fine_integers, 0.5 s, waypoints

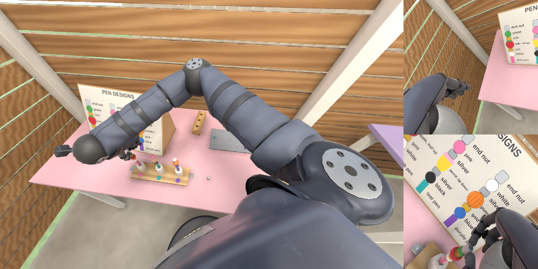R 496 37 160, 1 0 -100, 87 -49 1, 3, tips 16 33 106, 19 58 108, 6 45 62, -10 42 56, -22 41 51. L 445 354 442, 0 0 -100, -100 0 0, 96, tips 15 12 123, 21 -106 124, 4 -106 125, -13 -107 122, -28 -104 102. Base. Head -34 52. Camera 112 -41 624, 51 -35 -79, -56 -83 0
49601,3652,15962,27022,15900,47,334,1641,3319,10640,1931,5783,10840,613,4523,6240,-986,4185,5626,-2167,4144,5113,44463,35431,44167,22206,-22193,9,9600,1507,1202,12308,2108,-10566,12423,400,-10619,12530,-1251,-10690,12154,-2811,-10437,10222,0,0,0,-5952,9042

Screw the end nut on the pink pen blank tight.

49884,3715,15797,16983,26402,-55,875,1748,3053,10589,1826,6393,10733,613,4423,6840,-985,4084,6032,-2119,3936,5518,44467,35369,44186,22211,-22197,3,9600,1507,1202,12308,2108,-10566,12423,400,-10619,12530,-1251,-10690,12154,-2811,-10437,10222,1,-9,4,-5948,9042
